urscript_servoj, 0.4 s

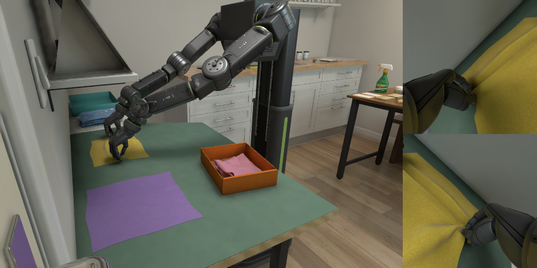R joints 50 2 -49 30 18 -39 34, 676 -100 12, 0 0 -100, 100 0 0, 0, tips 18 35 102, 16 47 105, 4 38 105, -11 39 103, -24 40 92. L joints 53 5 -60 31 27 -38 38, 677 115 11, 0 0 -100, -100 0 0, 0, tips 16 -38 102, 17 -51 104, 3 -36 104, -11 -40 102, -23 -41 92. Torso joints 800. Base. Camera 749 1016 435, -38 -85 -37, -91 41 -1
servoj([0.8804, 0.0272, -0.8551, 0.5253, 0.3089, -0.6793, 0.5962]) # right
rq_move(255) # right
set_thumb([0.018, 0.035, 0.102]) # right
set_index([0.016, 0.047, 0.105]) # right
set_middle([0.004, 0.038, 0.105]) # right
set_ring([-0.011, 0.039, 0.103]) # right
set_little([-0.024, 0.040, 0.092]) # right
servoj([0.9180, 0.0912, -1.0545, 0.5452, 0.4634, -0.6548, 0.6596]) # left
rq_move(255) # left
set_thumb([0.016, -0.038, 0.102]) # left
set_index([0.017, -0.051, 0.104]) # left
set_middle([0.003, -0.036, 0.104]) # left
set_ring([-0.011, -0.040, 0.102]) # left
set_little([-0.023, -0.041, 0.092]) # left
set_torso([0.800])
set_base([0.000, 0.000, 0.0000])

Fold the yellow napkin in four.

servoj([0.7926, 0.1425, -0.8607, 0.8485, 0.2121, -0.7998, 0.7121]) # right
set_thumb([0.017, 0.058, 0.090]) # right
set_index([0.017, 0.032, 0.097]) # right
set_middle([0.004, 0.029, 0.100]) # right
set_ring([-0.011, 0.038, 0.102]) # right
set_little([-0.023, 0.040, 0.092]) # right
servoj([0.8580, 0.2223, -1.0594, 0.8613, 0.3345, -0.7655, 0.8153]) # left
set_thumb([0.017, -0.060, 0.089]) # left
set_index([0.017, -0.037, 0.099]) # left
set_middle([0.005, -0.030, 0.100]) # left
set_ring([-0.011, -0.039, 0.102]) # left
set_base([0.000, 0.000, -0.0001])
